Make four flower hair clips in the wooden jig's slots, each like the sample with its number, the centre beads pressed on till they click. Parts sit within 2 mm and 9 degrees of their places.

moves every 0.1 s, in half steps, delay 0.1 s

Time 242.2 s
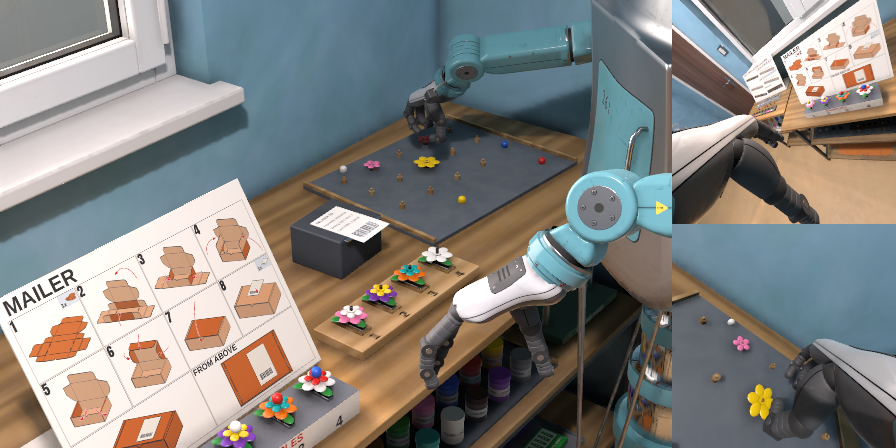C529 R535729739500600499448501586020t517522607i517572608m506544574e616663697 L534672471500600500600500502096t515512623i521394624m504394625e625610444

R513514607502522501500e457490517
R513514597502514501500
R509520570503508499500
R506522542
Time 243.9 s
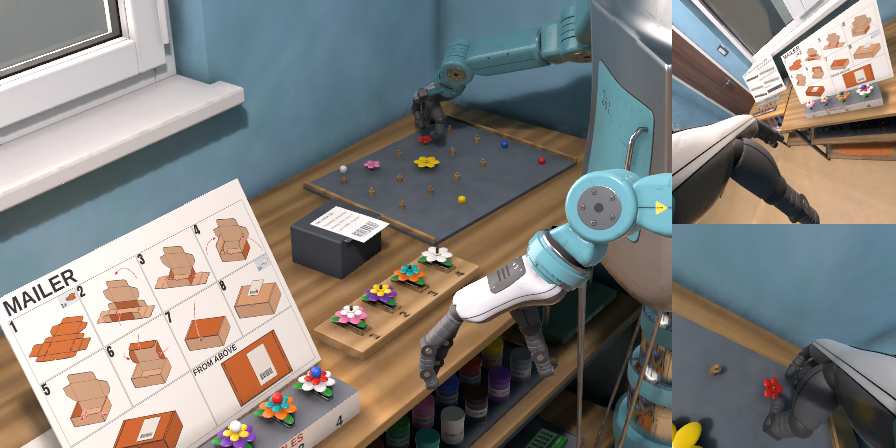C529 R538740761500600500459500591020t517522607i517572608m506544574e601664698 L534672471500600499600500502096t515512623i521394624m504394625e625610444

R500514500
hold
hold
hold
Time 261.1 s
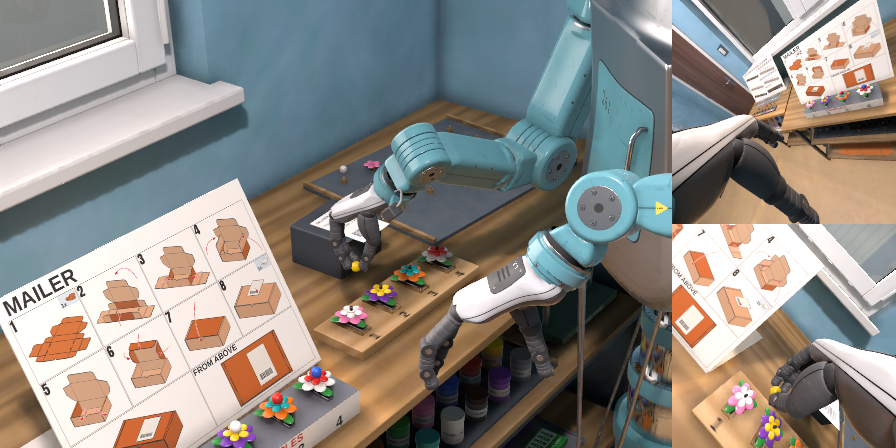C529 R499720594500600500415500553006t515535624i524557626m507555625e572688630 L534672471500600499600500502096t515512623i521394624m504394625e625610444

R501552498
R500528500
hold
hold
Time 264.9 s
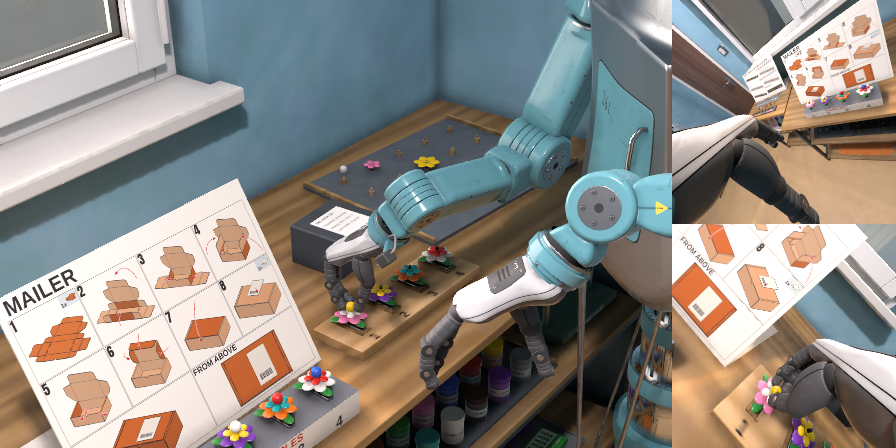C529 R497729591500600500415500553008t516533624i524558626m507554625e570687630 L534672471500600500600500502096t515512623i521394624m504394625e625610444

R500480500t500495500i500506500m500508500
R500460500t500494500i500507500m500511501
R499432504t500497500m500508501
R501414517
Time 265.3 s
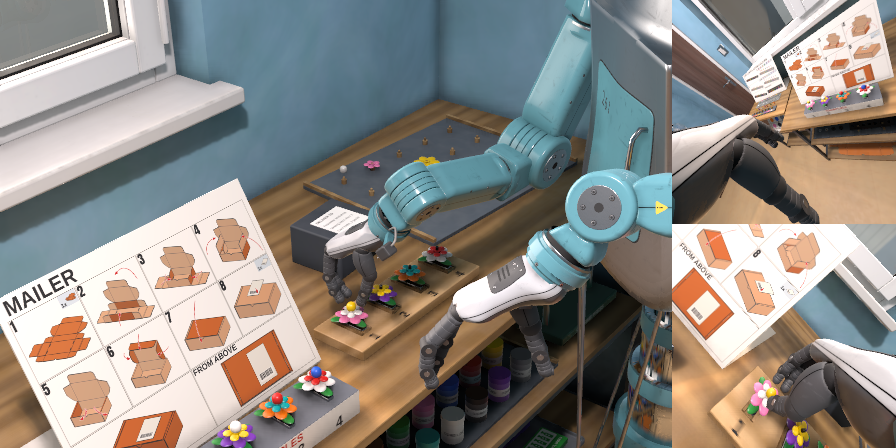C529 R497723591500600500415500553021t516528624i524565625m507564625e569687630 L534672471500600500600500502096t515512623i521394624m504394625e625610444

R498414542500502500500
R497428570e484496542
R496458593500504500500e494500563
R497486606
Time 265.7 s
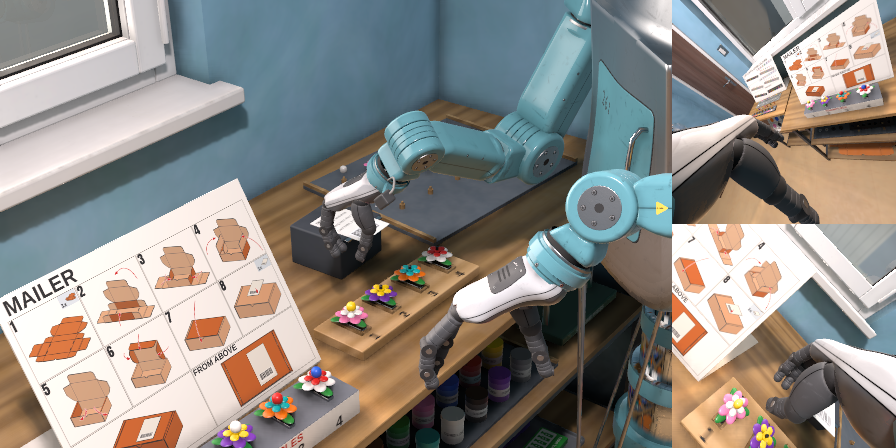C529 R497706604499600499416500554023t516528624i524566625m507566625e567686638 L534672471500600500600500502096t515512623i521394624m504394625e625610444

R498504612501504498500
R498512612
R498516612500504500500
R498518612502504501500e530494575
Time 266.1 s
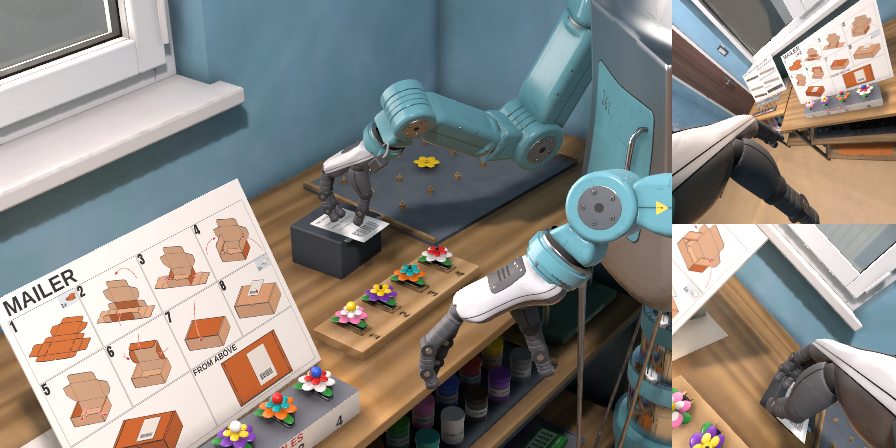C529 R496708628500600499417500556023t516528624i524566625m507566625e573687653 L534672471500600500600500502096t515512623i521394624m504394625e625610444

R496518610502504501500
R496520610500504500500
R496520610500504500500
R498518612
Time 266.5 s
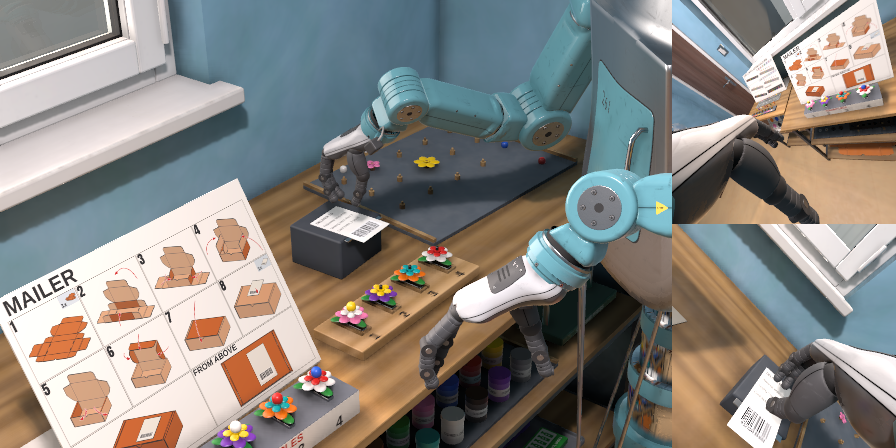C529 R495712651500600500419500559023t516528624i524566625m507566625e579685667 L534672471500600500600500502096t515512623i521394624m504394625e625610444

R498518612500504500500
R496520610500504500500e525476553
R498520609500504500500e522474550
R499520610502504501500
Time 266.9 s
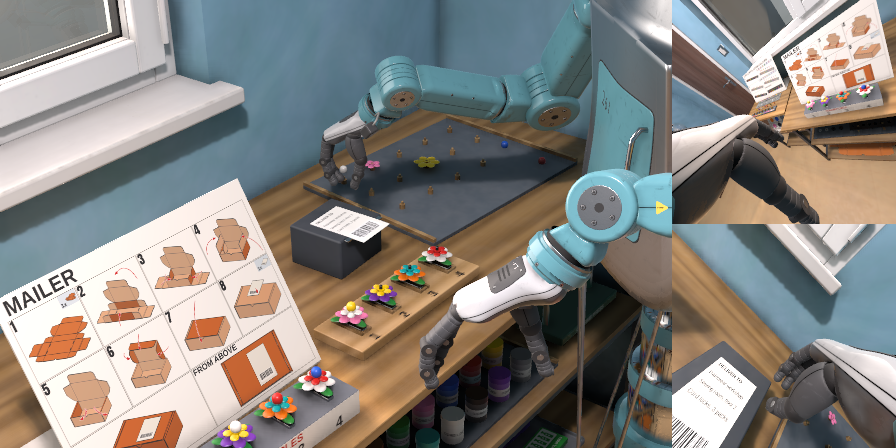C529 R495716672500600500420501560023t516528624i524566625m507566625e585680678 L534672471500600500600500502096t515512623i521394624m504394625e625610444

R499522610
R496524610500504500500
R496526610500504500500
R498524609502504501500
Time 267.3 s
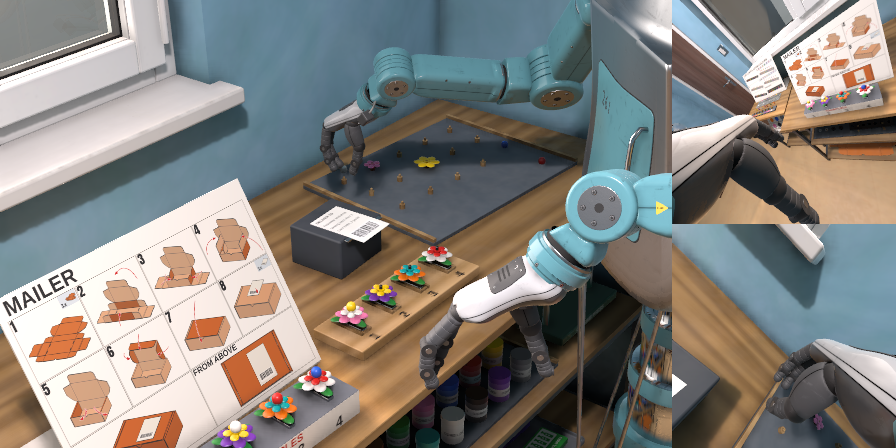C529 R494721698500600499422501562023t516528624i524566625m507566625e587676685 L534672471500600500600500502096t515512623i521394624m504394625e625610444

R498524609502504501500
R498526609
R498526604
R499526593502502501500
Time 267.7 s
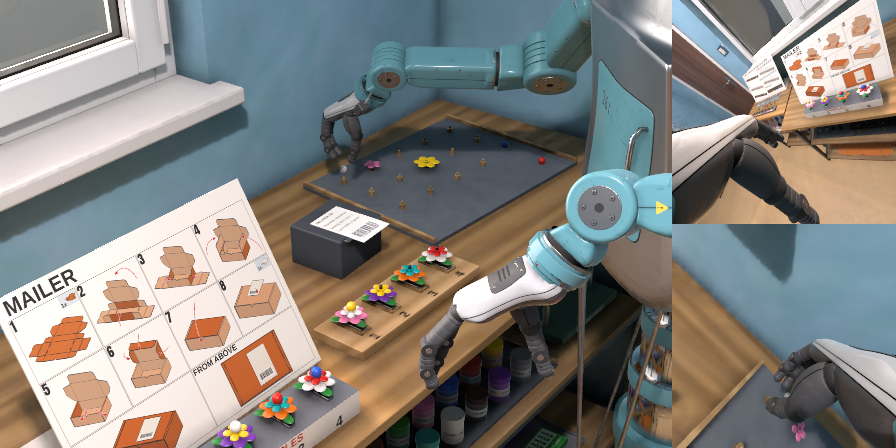C529 R494726718500600500423500564023t516528624i524566625m507566625e584671690 L534672471500600500600500502096t515512623i521394624m504394625e625610444

R498526568
R500524540
R501516517500500500500
hold
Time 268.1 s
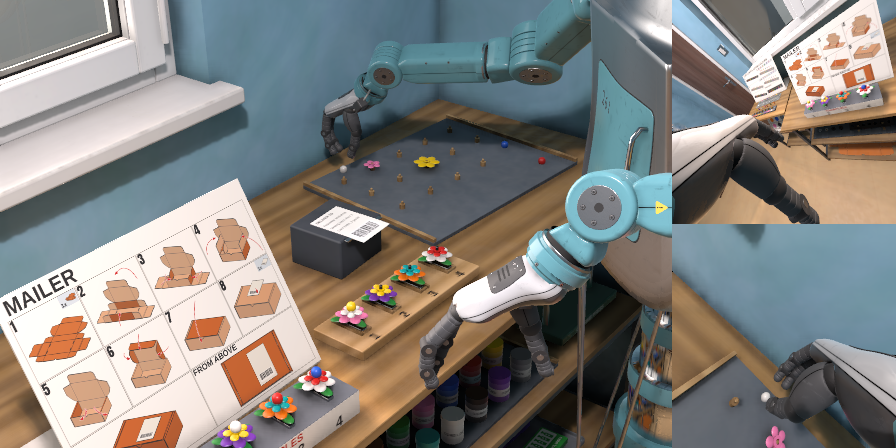C529 R494731731500600500424500564023t516528624i524566625m507566625e579669691 L534672471500600499600500502096t515512623i521394624m504394625e625610444

hold
hold
R498510499
R498520499
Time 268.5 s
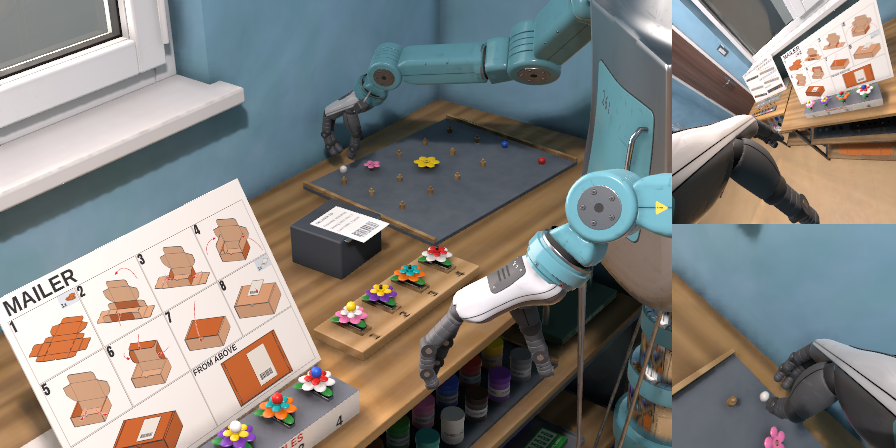C529 R494732731500600500424500564023t516528624i524566625m507566625e579669690 L534672471500600499600500502096t515512623i521394624m504394625e625610444

R497526498
R498528499
R500528500
R500524500
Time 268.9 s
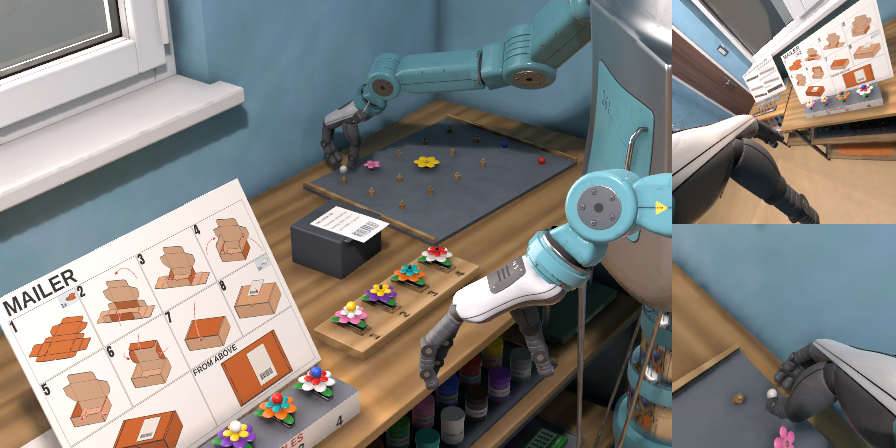C529 R493738730500600500424500564023t516528624i524566625m507566625e576670688 L534672471500600499600500502096t515512623i521394624m504394625e625610444

hold
R500504500
R500500500
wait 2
Rt499506500i500494500m500495500
hold
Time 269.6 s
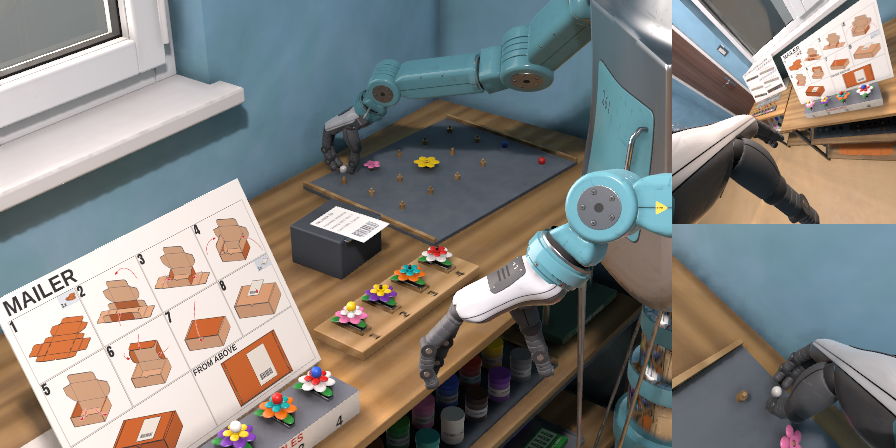C529 R493740730500600500424500564018t515531625i524563626m507563626e576670688 L534672471500600499600500502096t515512623i521394624m504394625e625610444

Rt500505500i499494500m500495500
Rt500505500i499494500m500494500
Rt500504500i500494500m500495500
Ri500494500m500494500
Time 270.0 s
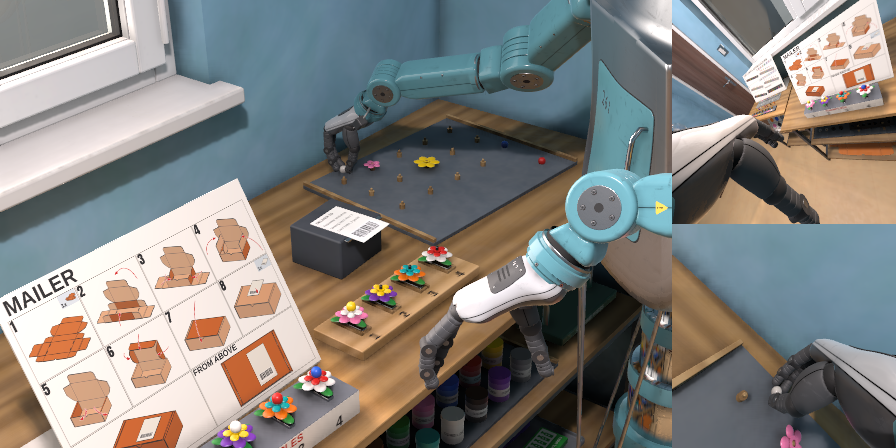C529 R493739730500600500424500564008t515534625i524557626m507558626e576670688 L534672471500600499600500502096t515512623i521394624m504394625e625610444

Rt500504499i500498499m500498499
Rt501508497i499498498m499497498
Rm499498498
Rt501509497i499495499m500495498
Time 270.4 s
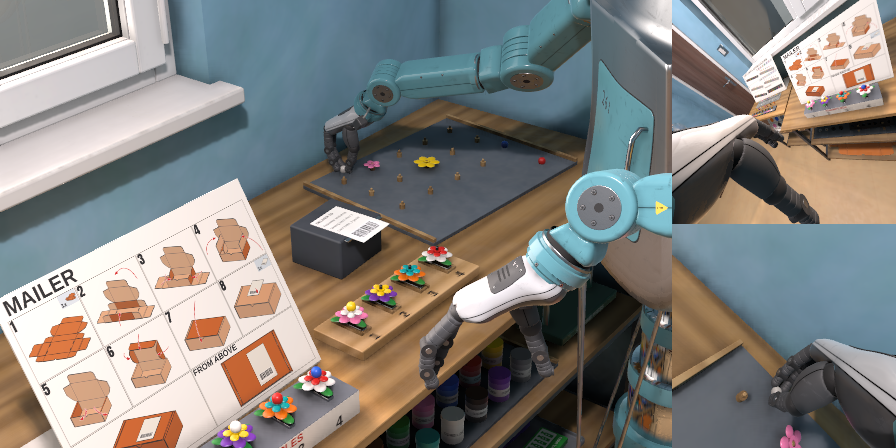C529 R493740730500600500424500564007t515536624i524557625m506558626e576670688 L534672471500600499600500502096t515512623i521394624m504394625e625610444

Rt500508498m500495498
hold
hold
R501484498
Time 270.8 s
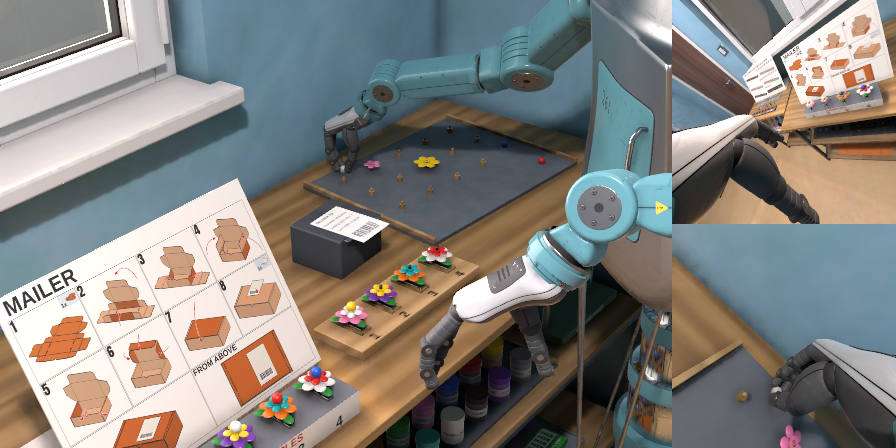C529 R493739730500600500424500564006t515536624i524556626m506557626e576670688 L534672471500600499600500502096t515512623i521394624m504394625e625610444

R501466491
R505456463
R510458430500498500500
R512462410e548514500
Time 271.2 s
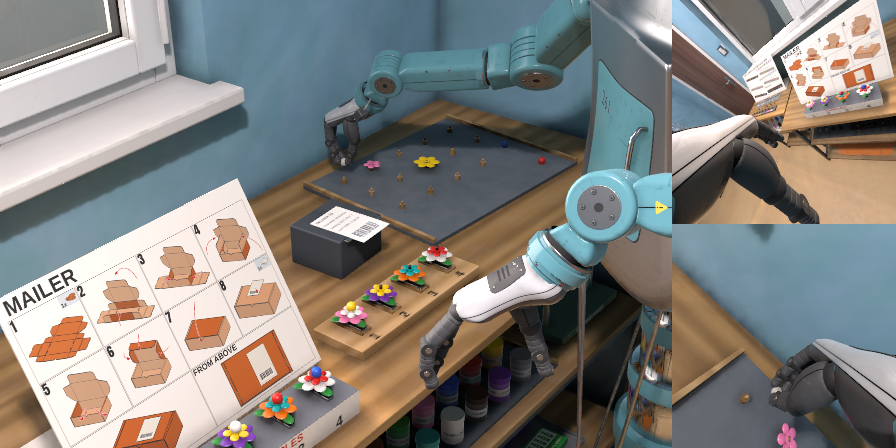C529 R495731721500600500423500564006t515536624i524556626m506557626e583672689 L534672471500600499600500502096t515512623i521394624m504394625e625610444

R513468401500496500500e540516493
R515470397e533518486
R516470396498496499500
R515470395498496499500
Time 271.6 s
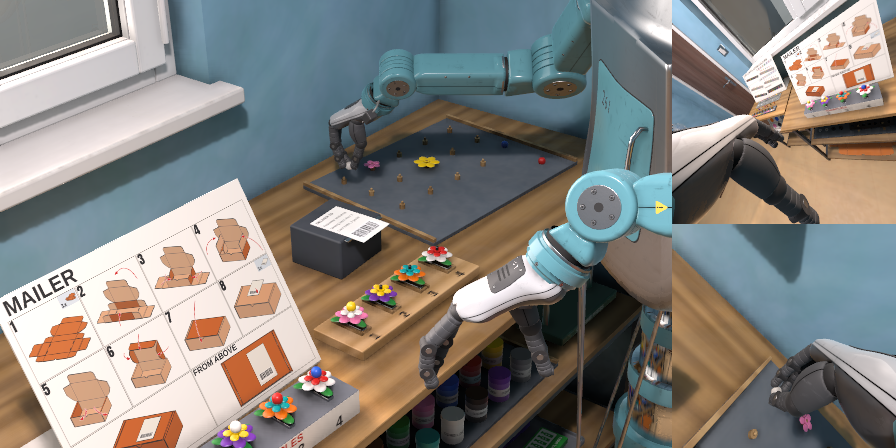C529 R497725702499600500422499562006t515536624i524556626m506557626e590675687 L534672471500600499600500502096t515512623i521394624m504394625e625610444

R513472393498496499500
R515474395498496499500
R516478393498496499500
R514484392500496500500
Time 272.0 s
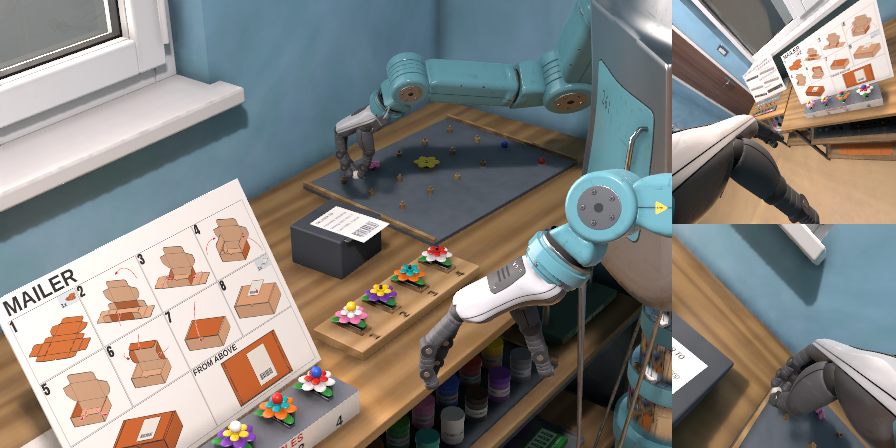C529 R501719680499600500420500560006t515536624i524556626m506557626e592680681 L534672471500600499600500502096t515512623i521394624m504394625e625610444

R514492392501496498500
R513498393499494497500e488522461
R513500393e487522458
R516500393500496500500e489524452
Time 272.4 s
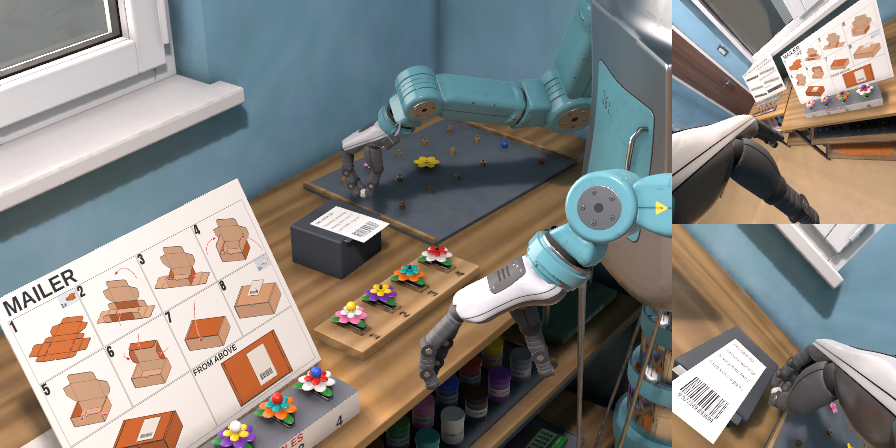C529 R504718654500600500418500557006t515536624i524556626m506557626e590685672 L534672471500600499600500502096t515512623i521394624m504394625e625610444

R517500391500496500500e489524445
R514502392500496500500e486520441
R513504393500496500500e486518438
R516510393498496499500e489516437
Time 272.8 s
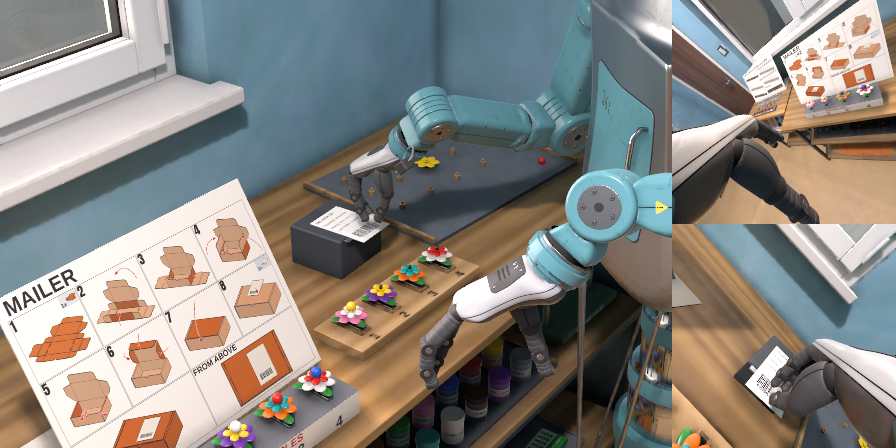C529 R507718634500600501417499555006t515536624i524556626m506557626e587689659 L534672471500600499600500502096t515512623i521394624m504394625e625610444

R516516393498496499500
R514520399498496499500
R514522411
R510522435
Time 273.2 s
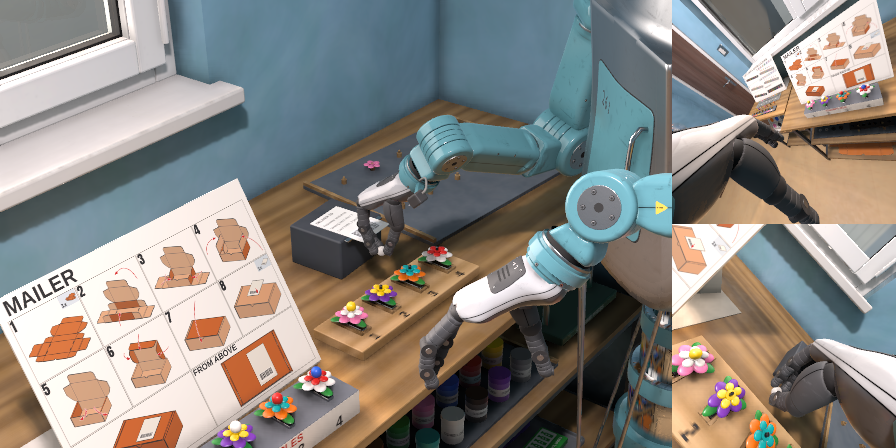C529 R510722613500600500416500553006t515536624i524556626m506557626e586692646 L534672471500600499600500502096t515512623i521394624m504394625e625610444

R505520460
R502514482
hold
hold
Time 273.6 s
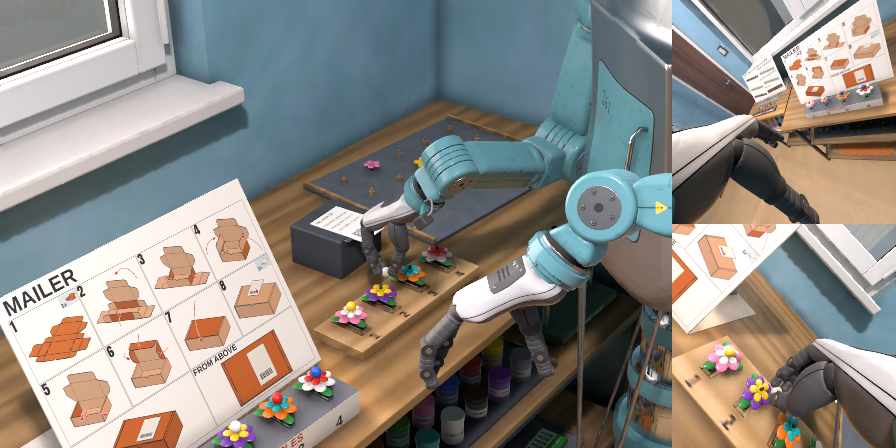C529 R511725608500600500415501553006t515536624i524556626m506557626e586692642 L534672471500600500600500502096t515512623i521394624m504394625e625610444

hold
R498500499
R496500495
R494500491
R495502489
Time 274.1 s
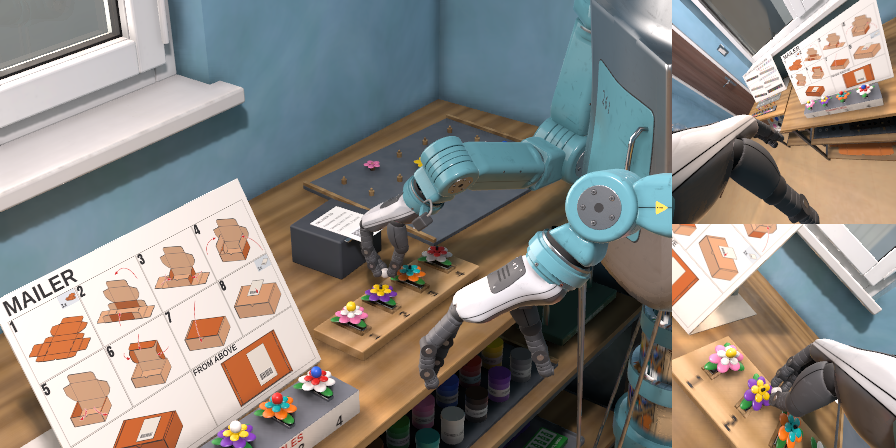C529 R510725607500600500415501553006t515536624i524556626m506557626e586692641 L534672471500600499600500502096t515512623i521394624m504394625e625610444

R494502491
R494502491
R494504494
R494506494
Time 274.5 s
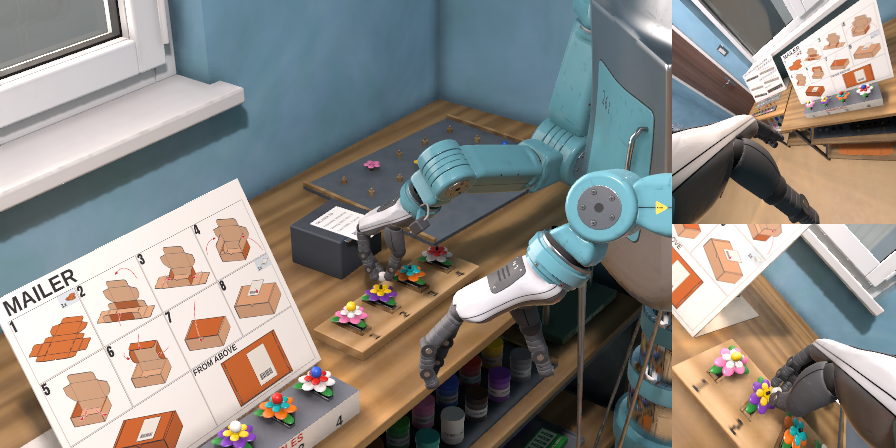C529 R509726605501600500415501553006t515536624i524556626m506557626e584692640 L534672471500600499600500502096t515512623i521394624m504394625e625610444

R496506495
R499508497
R500510500
R502510501
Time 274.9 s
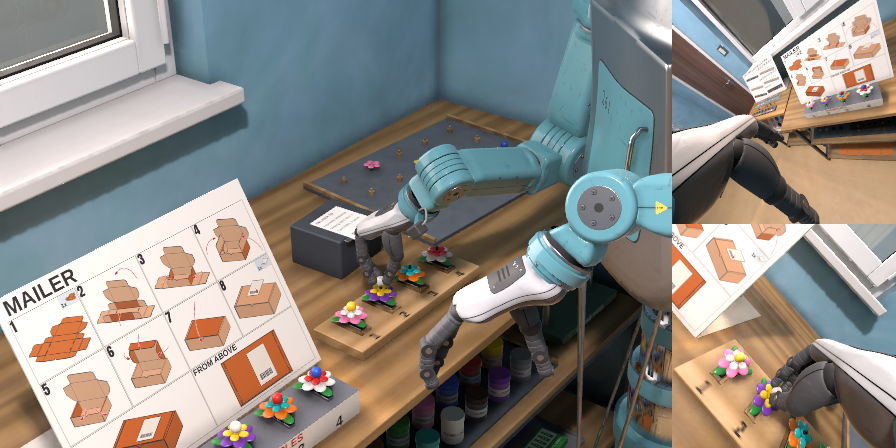C529 R509728605500600500415501553006t515536624i524556626m506557626e584692639 L534672471500600499600500502096t515512623i521394624m504394625e625610444

R500506500
hold
hold
R500500500
hold
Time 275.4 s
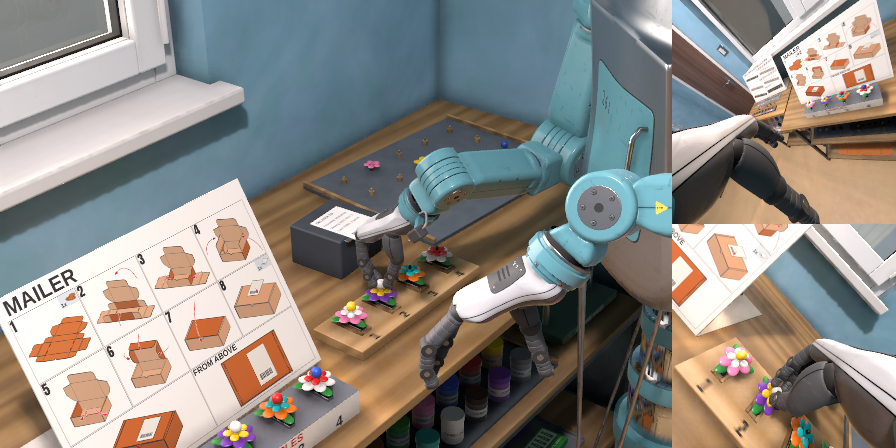C529 R509728605500600500415501553006t515536624i524556626m506557626e585692639 L534672471500600499600500502096t515512623i521394624m504394625e625610444

R500502500502500501500t502510497i498494498m500495498
R500504500t502516495i498491497m500492497e492500512
R500508500t503521492i497489495m499490495e489498517
R500510500e490498515
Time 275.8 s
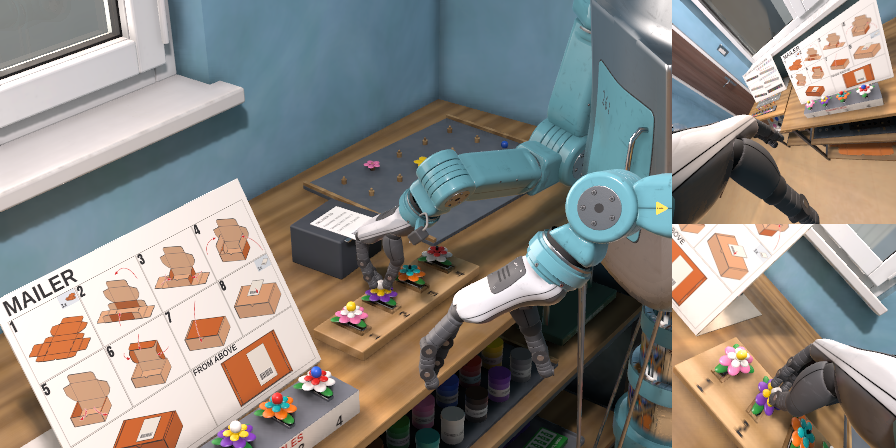C529 R509729605500600500415500553004t515536624i523555625m506556625e583692641 L534672471500600500600500502096t515512623i521394624m504394625e625610444

R502514501e494498513
R502516501i498490496e496498509
R501518503
hold
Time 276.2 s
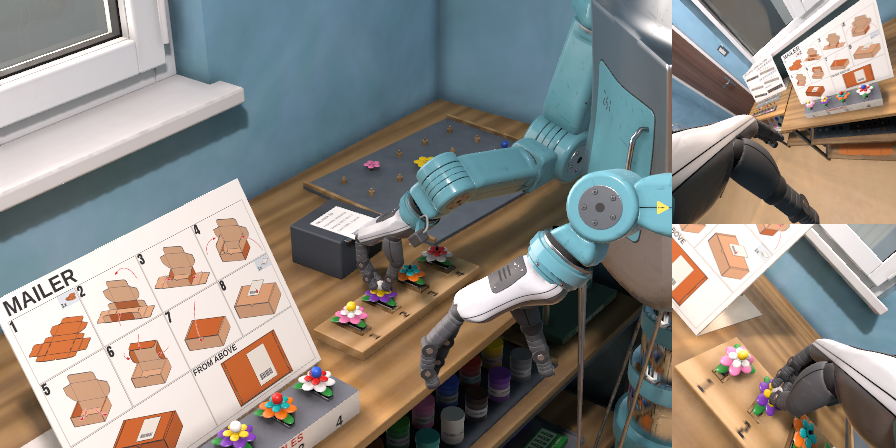C529 R508729604499600500415499553004t516536624i523554625m506556625e582691642 L534672470500600499600500502096t515512623i521394624m504394625e625610444

R503516502
hold
hold
R502512501t501510497i499495498m500495498
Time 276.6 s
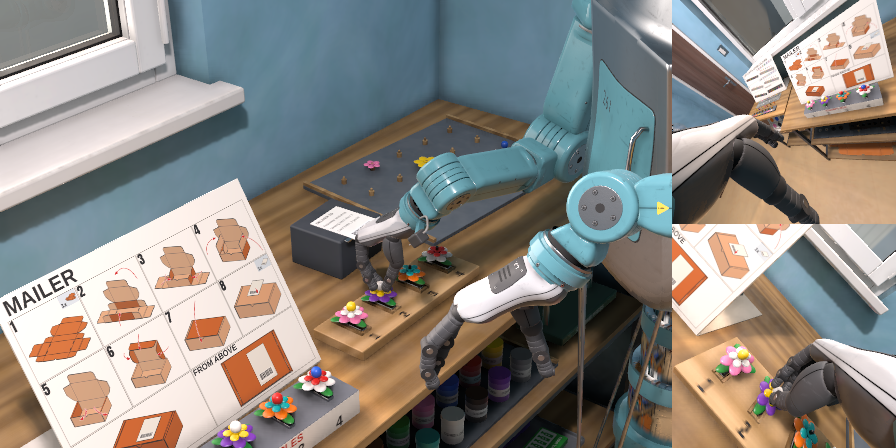C529 R508729604499600500415499553004t516536624i523555625m506556625e582691642 L534672471500600500600500502096t515512623i521394624m504394625e625610444

R502506501t500499500i500499500m500499500
R502504501i500501500m500501500
R502502501t500499500i500502500m500502500
R502500501t500499500i500502500m500503500
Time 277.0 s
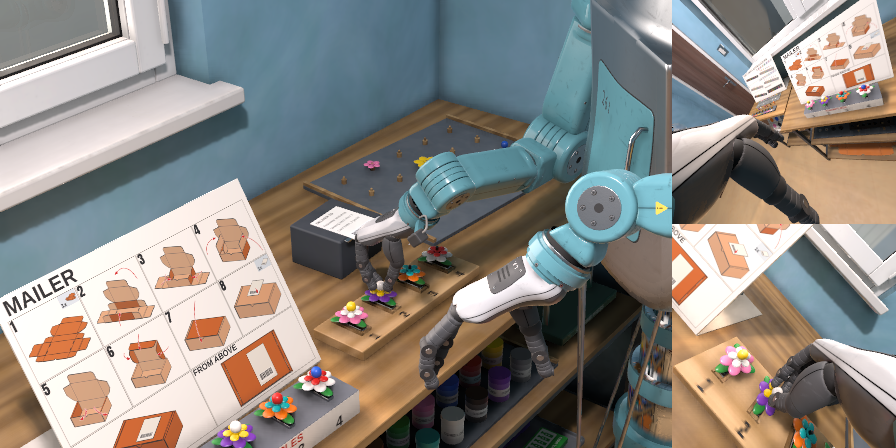C529 R509729605500600500415500553008t515534625i524556625m506557625e582691642 L534672471500600500600500502096t515512623i521394624m504394625e625610444

R502496501t500498500i500503500m500503500
R502482504t500493499i500509499m500509500
R508468510t500494500i500509500m500507501
R529470536t500496500i500506500m501504500
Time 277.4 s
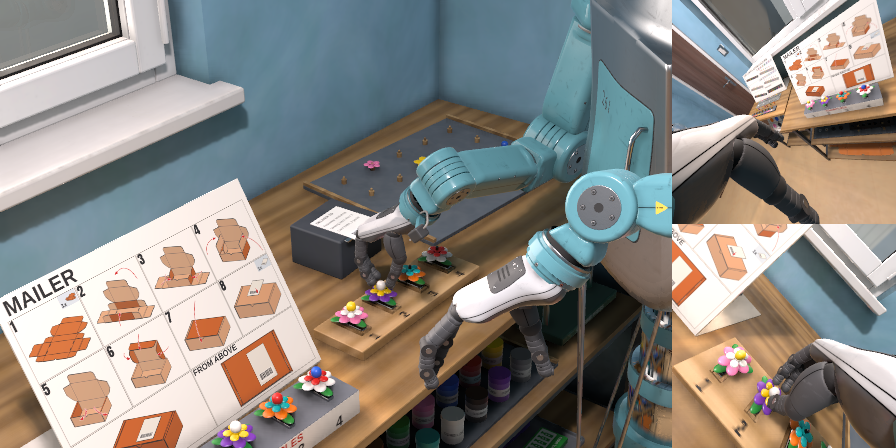C529 R509726606500600500415500553021t515529624i524564625m506565625e582691643 L534672471500600500600500502096t515512623i521394624m504394625e625610444

R549482564500504500500t500499500
R563494582500506500500
R567498587500510500500
R567502587500510500500e569484577
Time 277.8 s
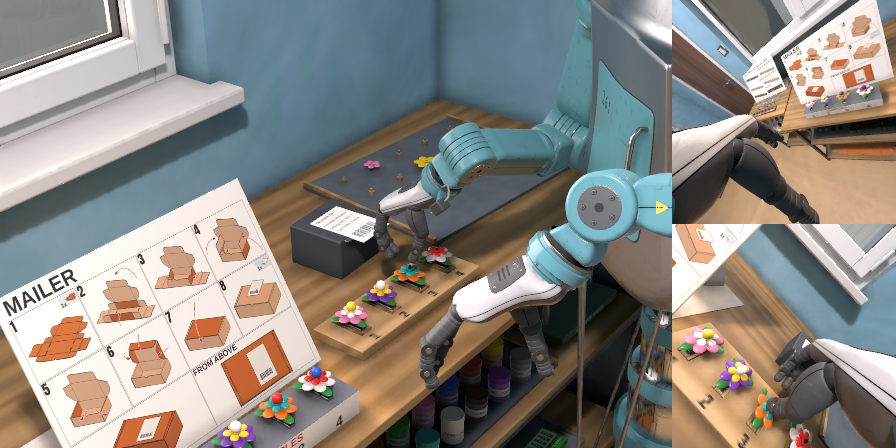C529 R523723623499600500418500558023t515528624i524566625m507565625e595691656 L534672471500600500600500502096t515512623i521394624m504394625e625610444

R567504587501512498500e569476577
R566504589501512498500
R566504589501512498500
R566506589500512500500
